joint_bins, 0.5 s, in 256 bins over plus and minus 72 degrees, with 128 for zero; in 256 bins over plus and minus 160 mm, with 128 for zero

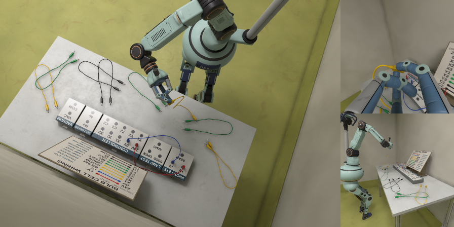R joints 56 21 106 89 93 -3, 457 -235 408, 79 61 -9, 43 -65 -63, 18, tips 0 28 100, 8 1 141, -14 6 144. Torso joints 269. Base. Camera 881 -323 1531, -31 8 -95, -9 99 11

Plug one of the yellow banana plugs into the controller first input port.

132 143 124 132 116 150 5 128 128 128 128 128 128 128 128 128 128 128 128 128
